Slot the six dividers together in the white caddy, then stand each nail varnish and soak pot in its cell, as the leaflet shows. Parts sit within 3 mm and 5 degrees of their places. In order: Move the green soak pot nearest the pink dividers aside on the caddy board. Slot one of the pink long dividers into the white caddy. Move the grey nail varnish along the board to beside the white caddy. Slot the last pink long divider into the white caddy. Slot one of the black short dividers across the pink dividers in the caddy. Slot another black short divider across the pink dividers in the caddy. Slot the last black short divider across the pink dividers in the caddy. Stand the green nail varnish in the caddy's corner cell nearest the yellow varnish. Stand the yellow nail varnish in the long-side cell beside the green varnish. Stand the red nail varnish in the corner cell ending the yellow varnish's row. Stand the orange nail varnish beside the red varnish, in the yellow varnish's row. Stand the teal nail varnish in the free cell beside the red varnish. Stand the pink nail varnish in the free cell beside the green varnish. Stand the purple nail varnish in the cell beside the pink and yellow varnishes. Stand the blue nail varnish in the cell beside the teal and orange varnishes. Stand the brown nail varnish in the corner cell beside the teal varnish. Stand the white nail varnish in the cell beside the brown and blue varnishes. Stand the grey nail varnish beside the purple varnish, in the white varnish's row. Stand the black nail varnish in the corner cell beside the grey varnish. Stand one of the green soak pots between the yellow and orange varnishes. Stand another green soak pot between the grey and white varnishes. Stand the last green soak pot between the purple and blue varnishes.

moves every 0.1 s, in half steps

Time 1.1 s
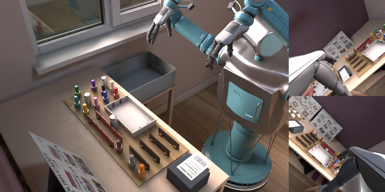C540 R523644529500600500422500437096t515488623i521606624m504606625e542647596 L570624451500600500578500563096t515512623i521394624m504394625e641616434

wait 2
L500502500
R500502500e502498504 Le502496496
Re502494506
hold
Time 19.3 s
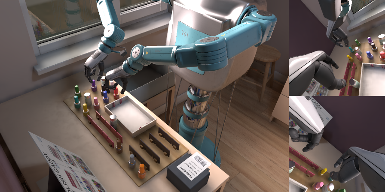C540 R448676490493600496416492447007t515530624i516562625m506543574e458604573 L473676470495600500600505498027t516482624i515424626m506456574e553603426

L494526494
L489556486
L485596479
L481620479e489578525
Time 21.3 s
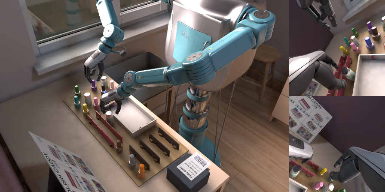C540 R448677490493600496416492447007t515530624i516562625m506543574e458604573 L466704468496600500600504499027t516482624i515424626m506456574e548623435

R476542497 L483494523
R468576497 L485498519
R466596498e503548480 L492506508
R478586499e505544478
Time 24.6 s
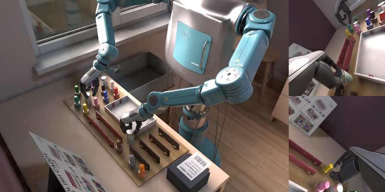C540 R441698490493600496416492447007t515530624i516562625m506543574e459616569 L489707440495600500600505497016t515475624i515434625m506455563e573624414

L500502500
L498508500
L498514500502500498500
L498516500
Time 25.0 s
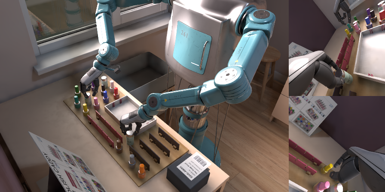C540 R441698490493600496416492447007t515530624i516562625m506543574e459616569 L488709440496600501600504498016t515475624i515434625m506455563e572624414

L498514500
hold
L500502500
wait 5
L502502500
hold
hold
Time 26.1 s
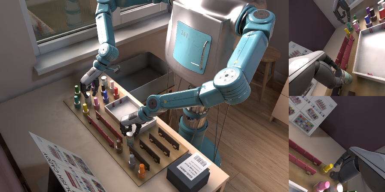C540 R441698490493600496416492447007t515530624i516562625m506543574e459616569 L488711440496600501600504498015t515475624i515434625m506455563e572626415

hold
R511500487 L500500500t501496499i501504499
R525500471 Lt500501500i500501500
R546500444e507508444 L500498498i500499500
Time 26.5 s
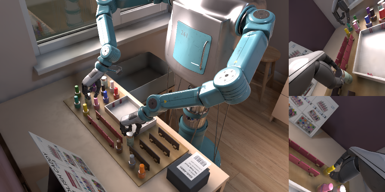C540 R444698486493600496416492447007t515530624i516562625m506543574e459617566 L488710440496600501600504498017t515476624i515433626m506455563e572625415

R563500423e514512417 Lt500502500i500498500
R572504411e522516407 Lt500502500i500498500
R572512411500500502500e532526404 L500496500t500503500i500497500
R559538429e536536420 L500478500t500504500i500494500m500501504
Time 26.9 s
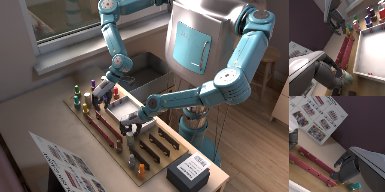C540 R459700467493600496416492447007t515530624i516562625m506543574e463620548 L488710440496600501600504498021t515478624i515431626m506455563e572625415

R542560450 L500462496t500502500m500502507
R523562475 L503462474500498500500m500502508
R508548492 L506472446500494500500m500500506
R500526500 L510486407498490500500m500499504
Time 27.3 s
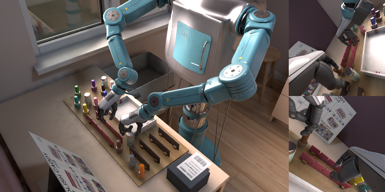C540 R462711463493600496416492447007t515530624i516562625m506543574e469629539 L489703434496600501600504500024t515480624i515426626m506457571e574619412

L513496381498488502500e517466485
R500500500 L513500387500490502500e514474489
L510498411500492502500m500500501e510488494
L506502450e506502498
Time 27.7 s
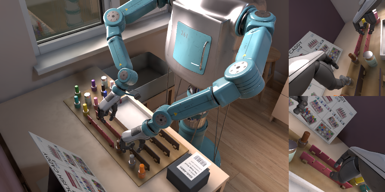C540 R462712463492600496416491447007t515530624i516562625m506543574e469629539 L491702411495600500600505507024t515480624i515426626m506456574e577615410

L503506482e500506500
L500508498
hold
hold
hold
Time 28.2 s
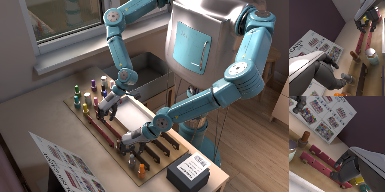C540 R463712463493600496416491447007t515530624i516562625m506543574e469629539 L491703410495600500600505507024t515480624i515426626m506456574e577615410

R500520500t500504500i500496500
R500538500
R500538500i500496500 L500500500
R500524500t500503500i501496500 L500500500500498500500
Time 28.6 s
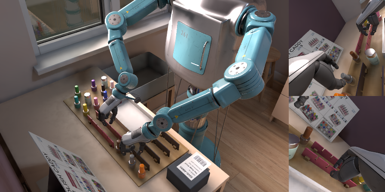C540 R462718463493600496416492447002t515534624i516559625m506543574e471633539 L491704410495600500600505507024t515480624i515426626m506456574e577615410

R500512500t500503500i501496500e506502494
Ri500496500
R500500498t500503500i500496500
R500500500t499503500i500496500
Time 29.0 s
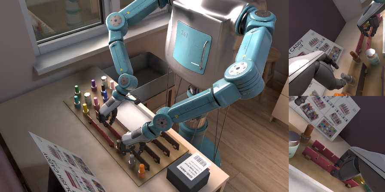C540 R463719462493600496416491447000t516537624i516555625m506543574e472633538 L491703410495600500600505508024t515480624i515426626m506456574e577616410

R500490500t499503500i500496500
R500478502t499500500i500499500
R500468500t501504499i501495498m500500499
R500466500t501507497i501492496m500500497
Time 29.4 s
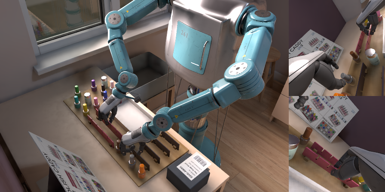C540 R463715463493600496416491447000t515537625i517551626m506543574e471631539 L491704410495600500600505508024t515480624i515426626m506456574e577616410

R500476500t502509497i501495498
R500490500t501513497i501493498m500500497
Rt501512497m500500497
Rm500500497
